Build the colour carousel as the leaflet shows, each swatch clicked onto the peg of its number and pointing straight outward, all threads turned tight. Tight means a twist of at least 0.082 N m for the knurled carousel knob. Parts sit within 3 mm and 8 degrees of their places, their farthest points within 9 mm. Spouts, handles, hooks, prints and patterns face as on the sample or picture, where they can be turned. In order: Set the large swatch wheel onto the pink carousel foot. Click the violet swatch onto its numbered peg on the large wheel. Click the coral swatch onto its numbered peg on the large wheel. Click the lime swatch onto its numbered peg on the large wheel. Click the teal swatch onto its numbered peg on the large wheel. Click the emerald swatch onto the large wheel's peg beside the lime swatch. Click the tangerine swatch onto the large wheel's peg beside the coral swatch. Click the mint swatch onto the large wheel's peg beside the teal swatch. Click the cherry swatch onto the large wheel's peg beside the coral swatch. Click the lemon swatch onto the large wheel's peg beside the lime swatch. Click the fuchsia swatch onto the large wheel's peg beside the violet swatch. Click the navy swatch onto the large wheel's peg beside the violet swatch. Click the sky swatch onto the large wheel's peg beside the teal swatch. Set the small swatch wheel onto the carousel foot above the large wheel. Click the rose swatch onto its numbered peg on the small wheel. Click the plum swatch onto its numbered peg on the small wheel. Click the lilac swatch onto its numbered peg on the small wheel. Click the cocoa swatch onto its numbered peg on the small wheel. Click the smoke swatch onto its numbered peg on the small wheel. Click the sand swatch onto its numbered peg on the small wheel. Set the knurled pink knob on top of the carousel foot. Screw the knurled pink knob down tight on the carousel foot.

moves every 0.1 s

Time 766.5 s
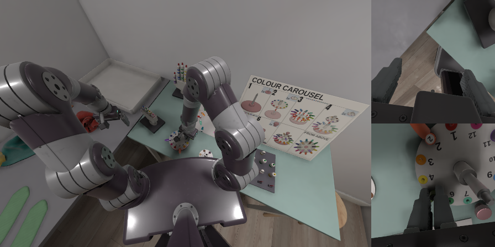C559 R505677325500600500415500553010e515551312 L412643330500600500599500514094e435537286

hold
hold
R501501499
R501499499500500500510
hold
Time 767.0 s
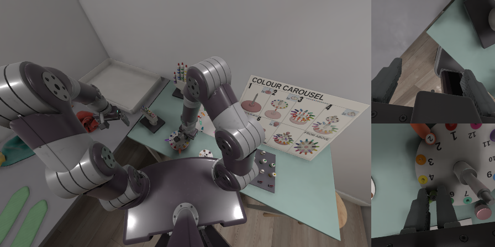C559 R505677325500600500415500552020e515551312 L412643330500600500599500514094e435537285

R501497499
R503487500
R507480503500498500500
R520490512500494500500
R534504522500490500503
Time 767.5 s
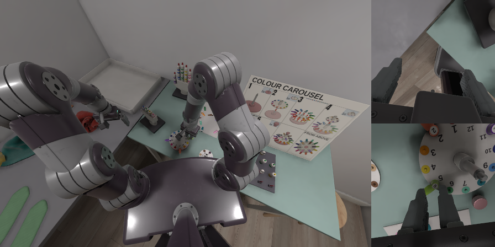C559 R509672328500600500413500549020e520547310 L412642330500600500599500514094e436537286

R543514529500487500500
R544517530500487499500
R534516522500490499500
R521512512501494499500
R510507505
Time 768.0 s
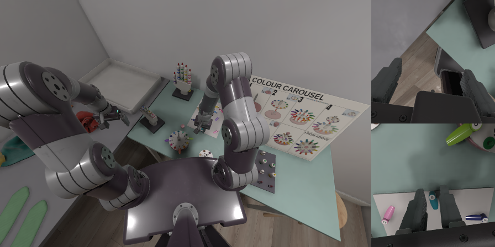C560 R526679340500600499405500532023e531554322 L412642330500600500599500514094e435537285

R503502501
hold
hold
hold
R500504499
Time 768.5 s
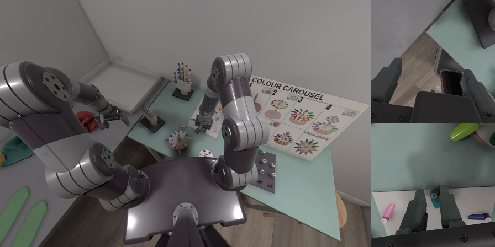C560 R527680341500600500405500531023e532555323 L412643330500600500599500514094e435537285

R500508499
R500509499
R500508499
hold
R501501499
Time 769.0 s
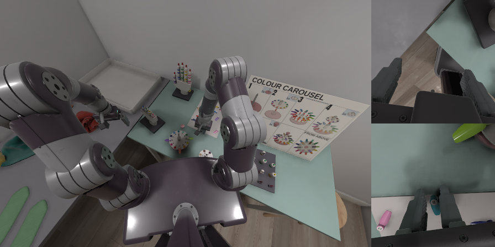C560 R527684340500600500405500531023e531558325 L412643330500600500599500514094e435537285

hold
R500500499500500500477
hold
R500499500
hold
hold
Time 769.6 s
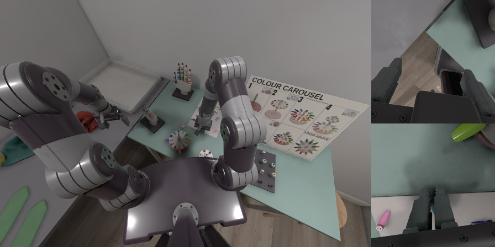C560 R527684341500600500405500531011e531558326 L412643330500600500599500514094e435537285

hold
R500487498500499501500
R496475498500498501500
R482476497500494500500
R466484495500489500500
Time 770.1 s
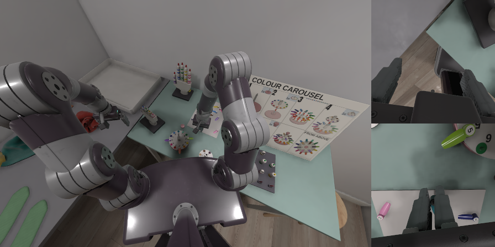C559 R521676340500600500403500525011e530552320 L412642330500600500599500514094e435537285

R453489494499484500500
R444491495499482500500
R442493494500481501500
R447495493500482501500
R462499494500487501500
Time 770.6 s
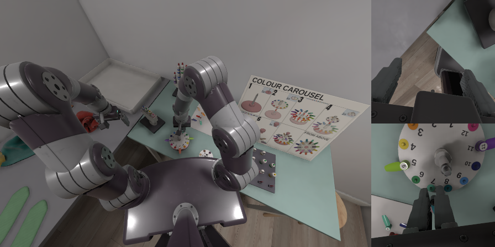C560 R496673337501600500400501495011e514552313 L412643330500600500599500514094e436537285

R478502497500493502500
R490502499
hold
R501500499500500500500
hold
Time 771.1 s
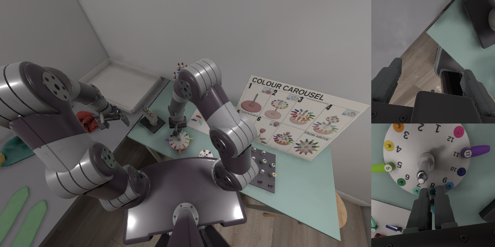C559 R490674337500600500401500489011e510553312 L412643330500600500599500514094e436537285

hold
R501503498500501500500
R501506497500502500500
R501507498
R501506499
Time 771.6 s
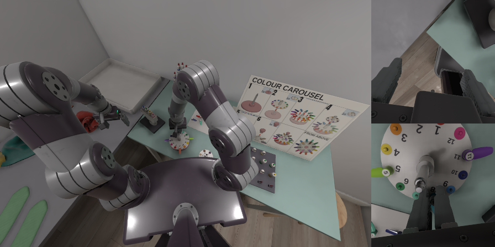C559 R490676336500600500400500491011e509555313 L412643330500600500599500514094e436537285

R501506500
R501505499
R501504499
R501503499
hold
hold
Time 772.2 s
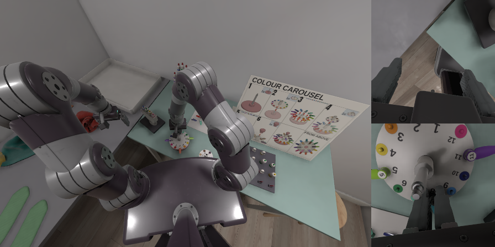C559 R490678336500600500400500491011e508556315 L412643330500600500599500514094e436537286

R501500499
R501499499500500500510
R501499499500500500508
hold
hold
R501497499
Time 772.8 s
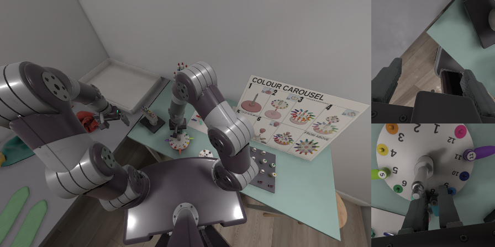C559 R490678336500600500400500491019e509556314 L412642330500600500599500514094e436537285

R503486501
R507478506
R519484521500501500500
R531496536500501500504
R538504546500502500500
